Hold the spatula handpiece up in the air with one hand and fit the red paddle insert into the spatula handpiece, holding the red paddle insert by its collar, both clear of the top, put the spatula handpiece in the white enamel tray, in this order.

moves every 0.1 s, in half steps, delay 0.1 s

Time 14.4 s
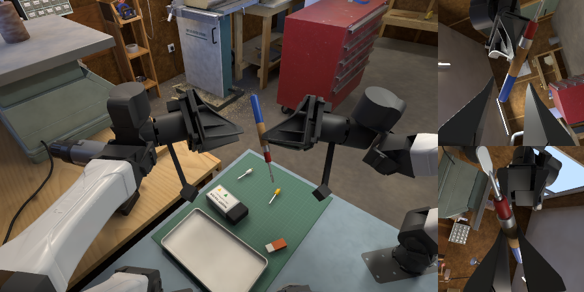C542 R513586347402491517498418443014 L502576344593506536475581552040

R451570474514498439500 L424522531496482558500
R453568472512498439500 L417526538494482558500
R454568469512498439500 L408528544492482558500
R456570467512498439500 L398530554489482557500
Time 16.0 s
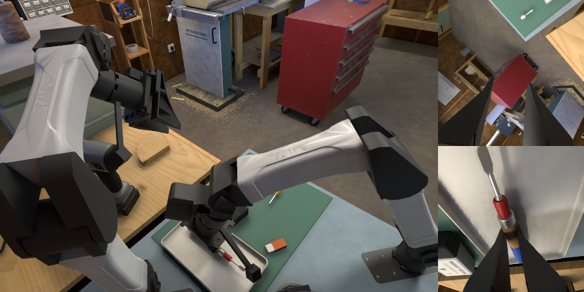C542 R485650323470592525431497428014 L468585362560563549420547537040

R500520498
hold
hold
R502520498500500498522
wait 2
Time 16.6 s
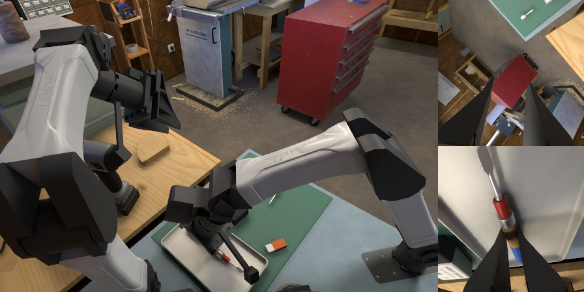C542 R484651324469592525431497428033 L468585362560563549420547537040

hold
R499502494
R501478494497500496500
R508446488492500491500
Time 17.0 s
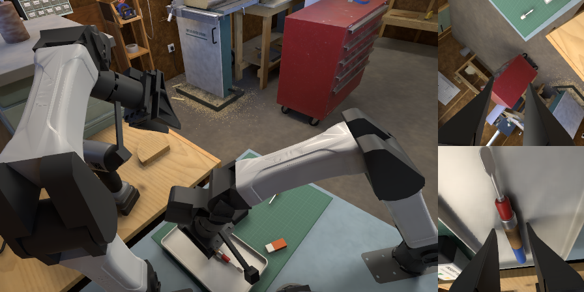C542 R485650324470592525431497428036 L468585362560563549420547537040

R513416480484498487500
R520410474481498483500
R524422476485500484500
R522448484492500489500
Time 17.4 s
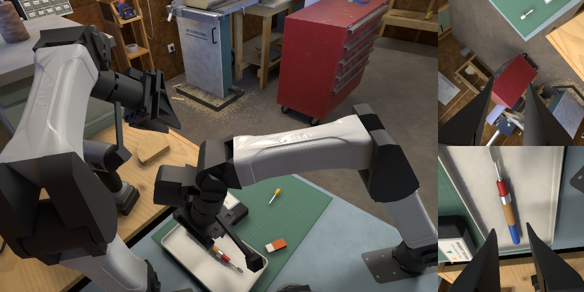C542 R488634320478596516431496427036 L468585362560563549420547537040

R513476494495502495500
hold
hold
R500502498
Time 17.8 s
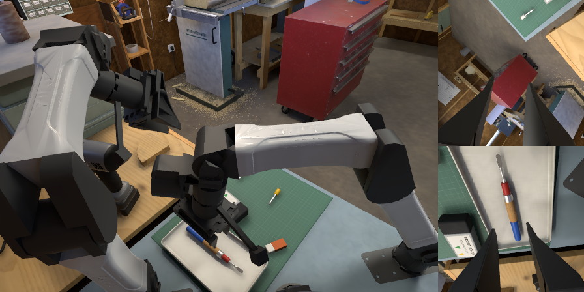C542 R490629319481597513431497428036 L468585362560563549420547537040

hold
hold
hold
hold
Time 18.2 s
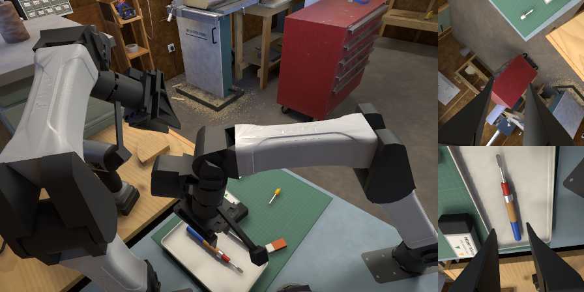C542 R490629319481597513431497428036 L468585362560563549420547537040

hold
hold
hold
hold
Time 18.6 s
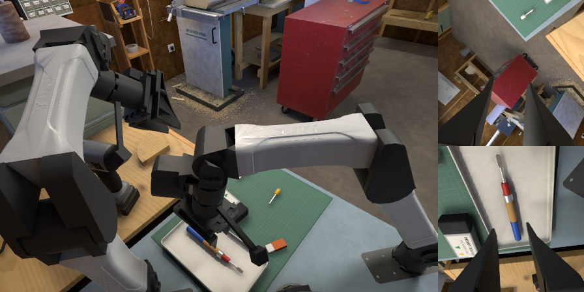C542 R490629319481597513431497428036 L468585362560563549420547537040

done
